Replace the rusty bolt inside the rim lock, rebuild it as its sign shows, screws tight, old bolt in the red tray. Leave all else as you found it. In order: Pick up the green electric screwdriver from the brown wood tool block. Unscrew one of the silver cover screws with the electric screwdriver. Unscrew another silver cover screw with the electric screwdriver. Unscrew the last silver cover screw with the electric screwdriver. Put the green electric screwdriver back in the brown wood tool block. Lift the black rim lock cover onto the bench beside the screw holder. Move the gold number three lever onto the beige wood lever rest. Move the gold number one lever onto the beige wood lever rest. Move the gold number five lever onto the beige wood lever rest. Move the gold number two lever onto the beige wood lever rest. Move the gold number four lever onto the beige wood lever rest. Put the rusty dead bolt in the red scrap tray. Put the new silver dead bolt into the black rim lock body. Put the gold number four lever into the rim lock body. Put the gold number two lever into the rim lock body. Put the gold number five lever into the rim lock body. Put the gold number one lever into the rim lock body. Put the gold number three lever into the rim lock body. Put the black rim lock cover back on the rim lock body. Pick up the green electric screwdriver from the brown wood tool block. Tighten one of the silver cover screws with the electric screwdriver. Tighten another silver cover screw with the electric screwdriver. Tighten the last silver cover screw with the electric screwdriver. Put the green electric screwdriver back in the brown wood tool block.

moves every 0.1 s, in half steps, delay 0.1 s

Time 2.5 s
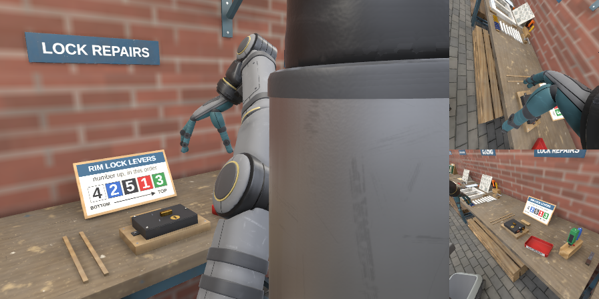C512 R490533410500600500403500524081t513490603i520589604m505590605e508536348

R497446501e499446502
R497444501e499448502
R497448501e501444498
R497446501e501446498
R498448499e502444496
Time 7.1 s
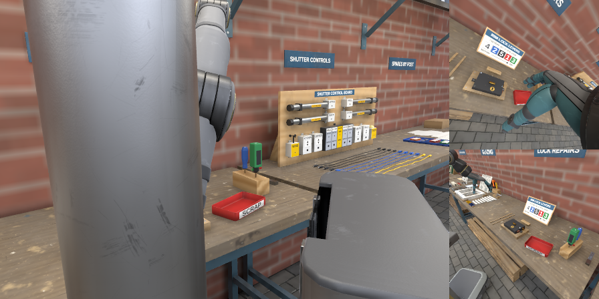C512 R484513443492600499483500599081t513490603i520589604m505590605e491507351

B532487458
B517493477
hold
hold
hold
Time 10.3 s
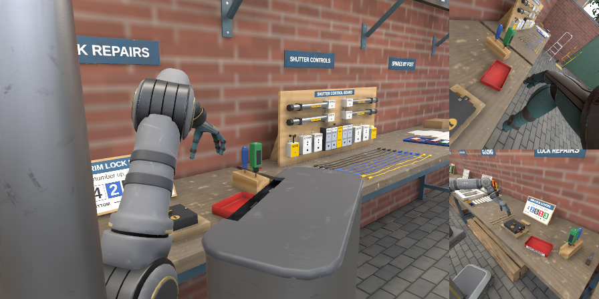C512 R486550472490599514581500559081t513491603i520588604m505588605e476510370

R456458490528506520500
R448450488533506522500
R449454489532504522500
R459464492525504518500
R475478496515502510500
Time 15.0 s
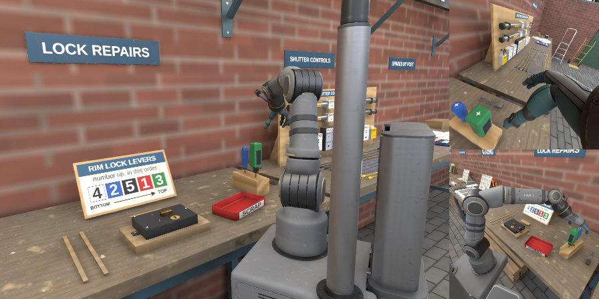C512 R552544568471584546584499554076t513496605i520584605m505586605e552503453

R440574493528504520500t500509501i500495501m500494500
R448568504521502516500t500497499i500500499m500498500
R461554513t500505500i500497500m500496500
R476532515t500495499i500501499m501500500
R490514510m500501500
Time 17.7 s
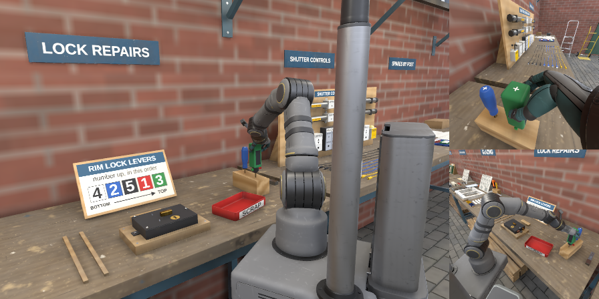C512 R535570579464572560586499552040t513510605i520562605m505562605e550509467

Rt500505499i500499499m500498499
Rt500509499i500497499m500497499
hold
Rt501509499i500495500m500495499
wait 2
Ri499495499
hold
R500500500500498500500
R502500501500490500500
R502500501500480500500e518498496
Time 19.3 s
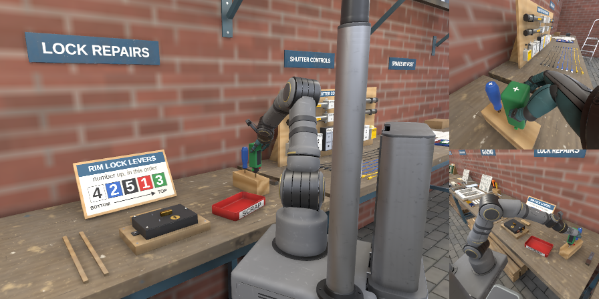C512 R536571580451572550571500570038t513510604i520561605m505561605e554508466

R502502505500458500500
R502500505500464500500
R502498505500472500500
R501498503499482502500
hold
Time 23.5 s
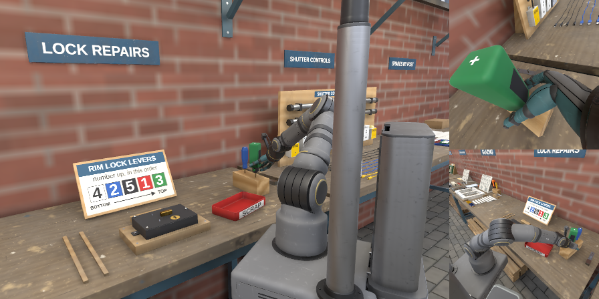C512 R535590580423553536559537572078t513494605i520586605m506585605e576523476

Rt500508500i500493500m500491500
Rt500511500i500489500m500488500
Rt500510499i500488500m500488500
Rt500509499i500489500m500488500
Rt500505500i500498500m500495500
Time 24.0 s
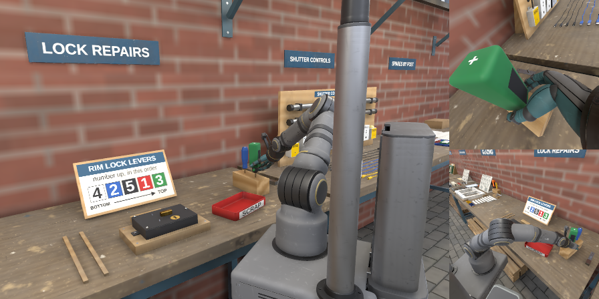C512 R535590580423553536559537572055t513506605i520574605m506571605e576523476

Rt500505500i500502500m500495500
Ri500498500m500499500
Rt500508500i499493500m500497499
Rt501512499i499490500m500496499
Rt501512499
Rt501513498i499490499m500495499
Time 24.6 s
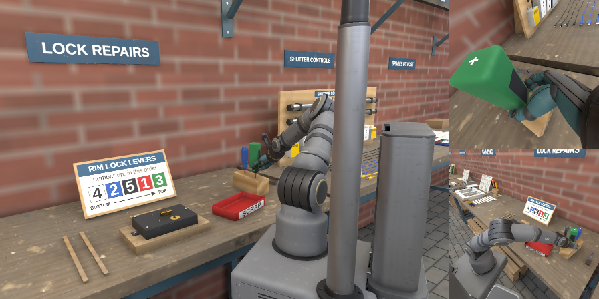C512 R535590580423553536559537572045t513511605i520573605m505564605e576523476

Rt500512498i500493499m500492498
hold
Rt500511499i500495500m500493499
Rt500505499i500498500m500497500
Rt500504499i500499500m500498500
Rt500502500i500499500m500499500
Rt500501500i500499500m500499500
Rt500500501i500501500m500501500
Rt500499500i500502500m500502500
Rt500499500i500503500m500502500
Rt500498500i500503500m500503500
Rt500492500i500508500m500509500
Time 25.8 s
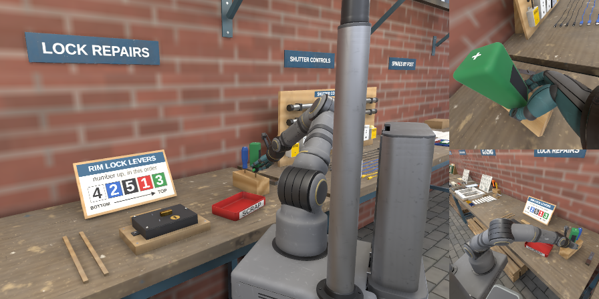C512 R535590580423553536559537572043t513512605i520569605m506565605e576523476

Ri500506500m500509500
Ri500503500
hold
R500494500503498495500t500497500i500502500m500503500
R503482499508492486500
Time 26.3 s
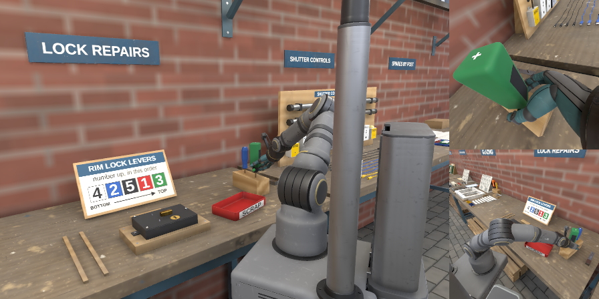C512 R535590580423553536559537572058t513504605i520575605m506574605e576523476

R504468497513486475500t500495500i500505500m500505500
R504456497517480468500
R505450496520478463500t500495500i500505500m500505500
R505448496521476461500m500504500e495478475
R502450496518478458500e492480477
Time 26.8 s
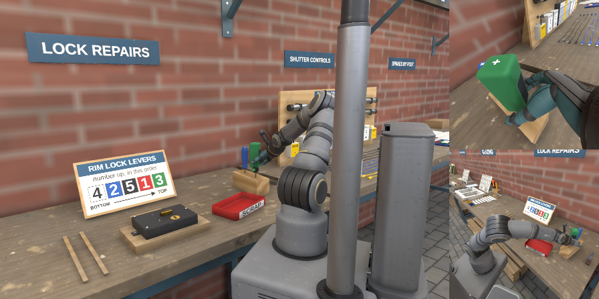C512 R537584580429562534557521580070t512498605i520581606m506580605e574519473

R501456498510480456500e491484484
R496466503500486454500t500501500m500498500e484490496
R491476504488492455500t500506501i499497500m500496500e477496508
R486484506479496455500t500504500i499496500m500495500
R486490506475500455500i500496500
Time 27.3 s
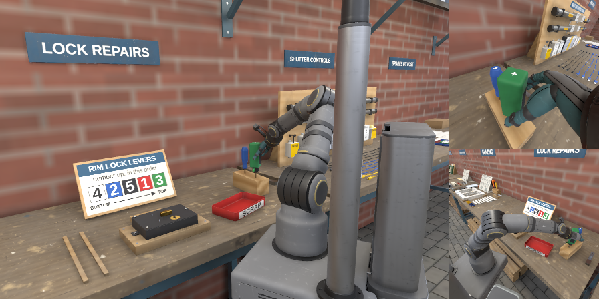C512 R537576579447580529549500587071t512498605i520582606m506581605e572516470

R487492507475500455500t500501499i500496500m500496500
R487492507475500455500t500503500i500496500
R487490507475500453500t500504500i500496500m500496500
R486492506475500455500t500504500i500496500m500497500
R486492506477500458500t500504500i500496500m500496500
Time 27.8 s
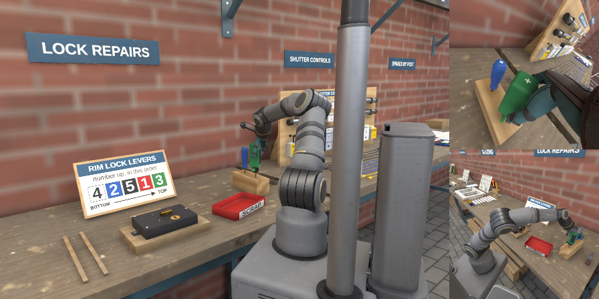C512 R536575580476596513548500588060t513503605i520575606m506575605e564519477

R488496505480500465500t500501500i500501500m499500500
R491496504486500475500t500504500i500499500m500497500
Rt500501500m500499500
Rt500503500m500498500
Rt501509500i500495500m500495500
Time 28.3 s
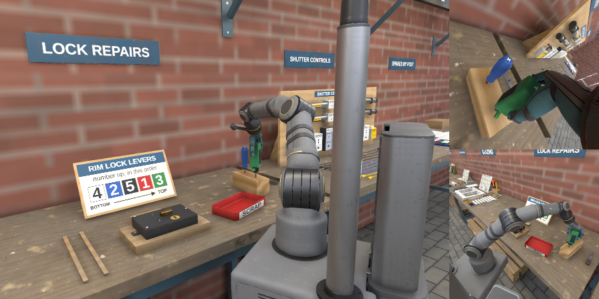C512 R535574581499600500548500588052t513507605i520572606m505571605e556523484

Rt500504500i500496500
Rt500504500i500496500m500495500
Rt500503500i500495500m500495500
Ri500495500m500495500
Rt500499500i500495500m500501500
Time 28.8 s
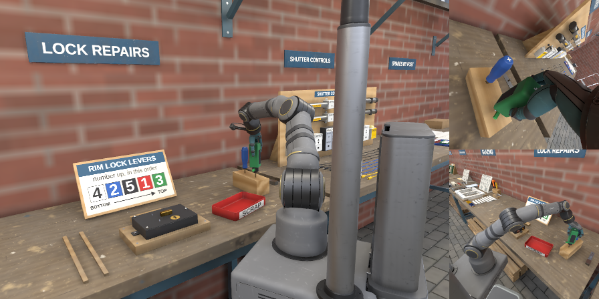C512 R535574581500600500548500588041t513513605i520567606m505566605e555523484

Ri500494500m500501500
Rt500505499i500498499m500497499
Rt500512498i500497499m500494499
R498500499t501518497i499495499m500492498
Rt501516497i499493499
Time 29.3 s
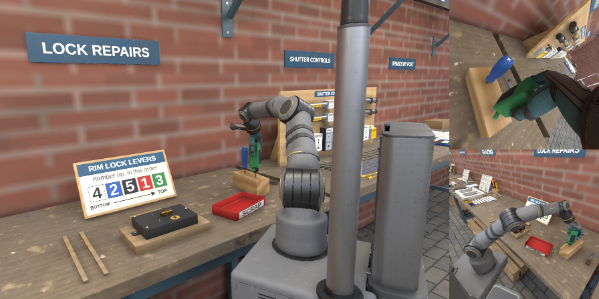C512 R535574581500600500548500588039t513513605i520563605m505564605e555523484

Ri499492499m500491498
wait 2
R500468500500490500500m499492498
R500436500500478500500
R500404500501468498500e516488488
R495392497500464500500
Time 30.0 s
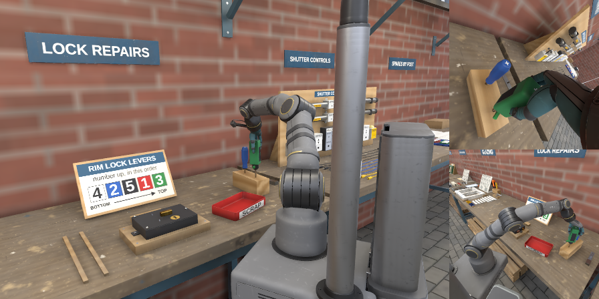C512 R535569581500600500542500591037t513514604i520563605m505564605e556522484

R476400485500464500500
R452412472500466500500
R421432453500468500500
R401446440500470500500
R387458432500472500500
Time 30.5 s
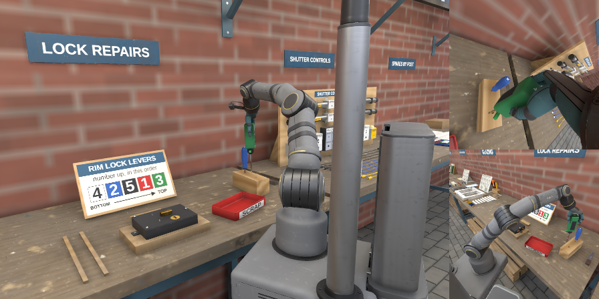C512 R526551576500600500518500598037t513514604i520563605m505564605e557519480

R384462429500474500500
R382464428500474500500e478480477
R385466427500474500500
R388472422499474502500
R394478414499474502500
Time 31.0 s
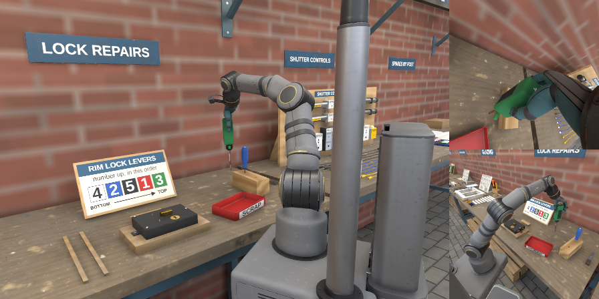C512 R503543562500600501499499600037t513514604i520563605m505564605e552513474

R402490404499476502500
R412498394500476500500e494470452
R423510386500476500500
R435518381500476500500
R441526377499476502500
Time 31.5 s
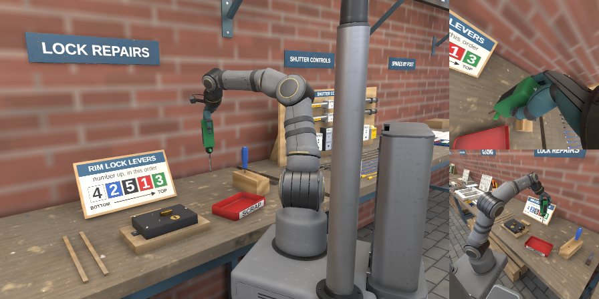C512 R484543541500600501482499598037t513514604i520563605m505564605e550508465

R444528377499478502500e491470411
R444532377498478499500e493480424
R444532377498478499500e509490455
R445534379498478499500e521498482
R449532384497478501500e526500498
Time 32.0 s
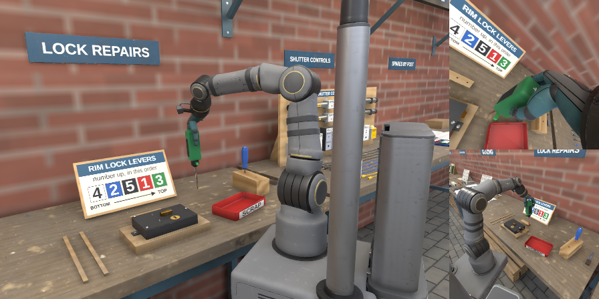C512 R472550515500600501466499594037t513514604i520563605m505564605e549502449

R457530402499482502500
R467530426500486500500
R482522457
hold
hold
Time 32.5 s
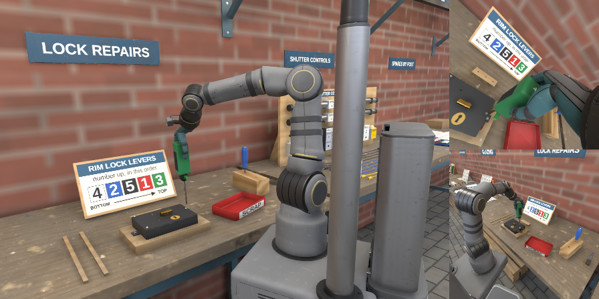C512 R464556498500600501456499590037t513514604i520563605m505564605e552502448

hold
hold
hold
hold
hold
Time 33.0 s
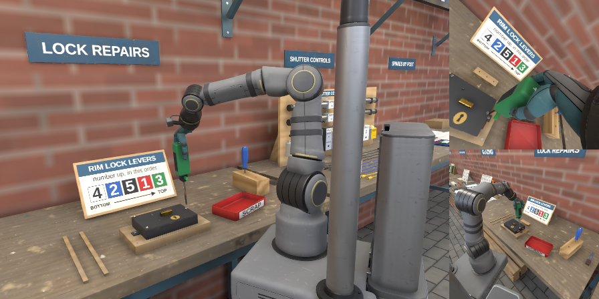C512 R464556498500600501456499590037t513514604i520563605m505564605e552502448

hold
R496506503
R495514504
R494520503
R496518503
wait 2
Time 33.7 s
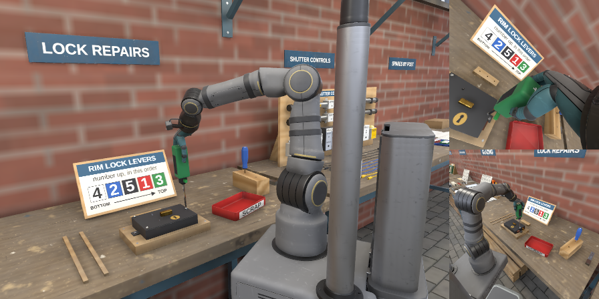C512 R464559498500600501456499590037t513514604i520563605m505564605e550502447

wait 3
R499500502
hold
hold
R500502500t501519496i499490498m500490497
R502504501t502529492i499485496m500485495
R502506501t503532490i499483496m500484495
R501506503t503533490m499483495
R499508502m499484495
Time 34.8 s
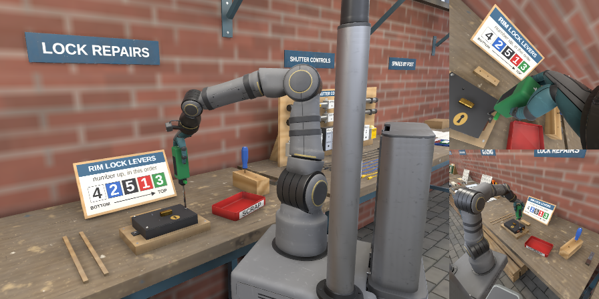C512 R464560498500600501456499590036t513514604i520562605m506563605e550502447

hold
hold
R499510502
hold
hold
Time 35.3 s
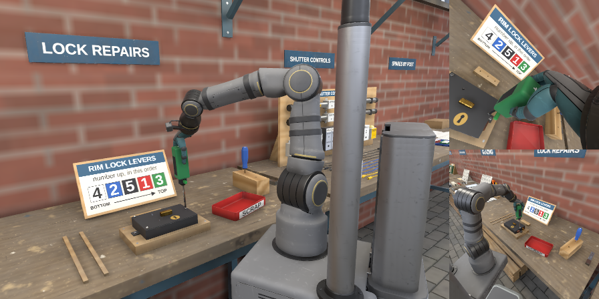C512 R464560498499600501456499590036t513514605i520562605m505563605e550502447

hold
R499508502
hold
hold
R501510503
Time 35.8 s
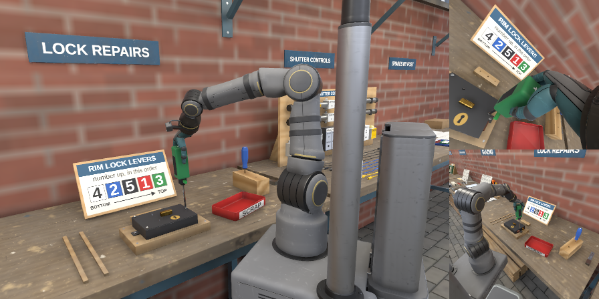C512 R464560498499600501456499590036t513514605i520562605m505563605e550502447

hold
hold
hold
R499510502
hold
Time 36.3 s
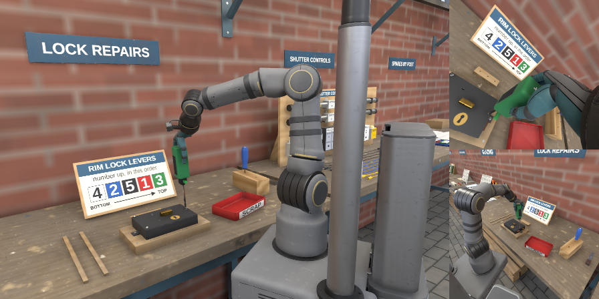C512 R464559498499600501456499590036t513514605i520562605m505563605e550502447

R499508502
hold
hold
hold
hold
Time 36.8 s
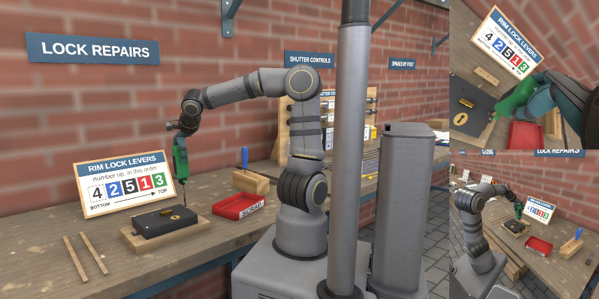C512 R464559498499600501456499590036t513514605i520562605m505563605e550502447

hold
hold
hold
hold
hold
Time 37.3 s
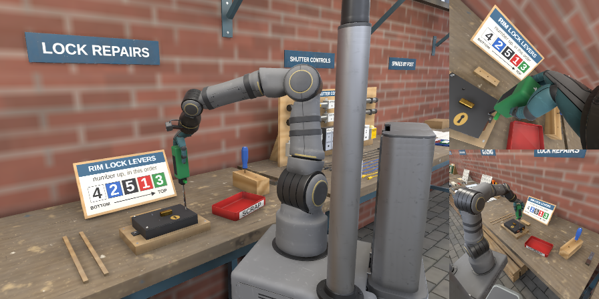C512 R464559498499600501456499590036t513514605i520562605m505563605e550502447

hold
hold
hold
hold
hold
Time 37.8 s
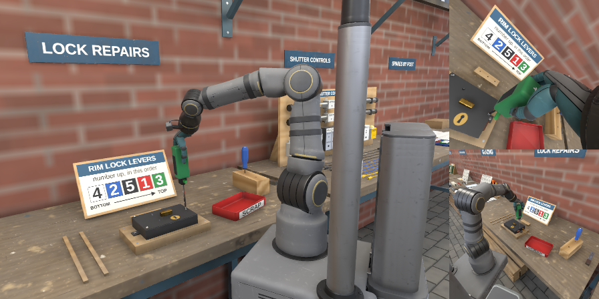C512 R464559498499600501456499590036t513514605i520562605m505563605e550502447

hold
hold
R501496503
R501486503t502529492i498486497m500487496
R499484502t502525494i498488498m500488497
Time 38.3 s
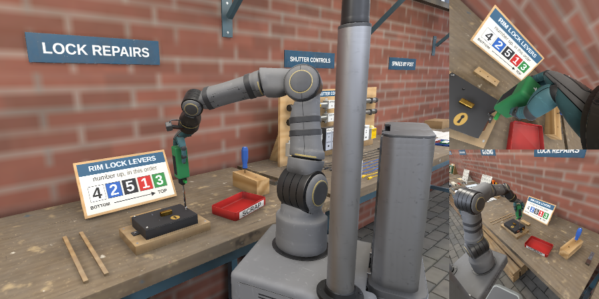C512 R464559498500600501456499590036t513514605i520562605m505563605e550502447

R495484502t501523495i498489498m500489497
R479486493t501521495i499490498m500490497
R457486486t501520496
R429480476499500502500t501519496i499491498m500491497
R406474468t501518497m499491498e380508397
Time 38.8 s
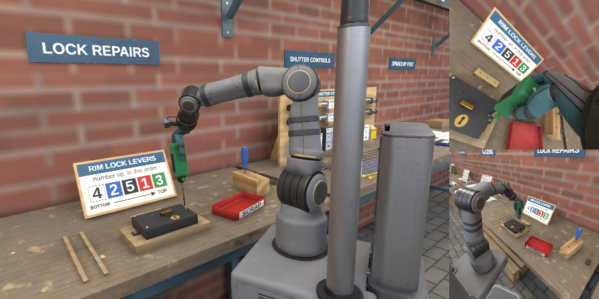C512 R461557497500600501456499590037t513514605i520563606m506563605e548502446

R388476463500500504500m499492498e368524399
R382486462499500506500t501518497e373538427
R379500462497500505500t501517497i500492499e386546459
R387506464494500506500
R407512470
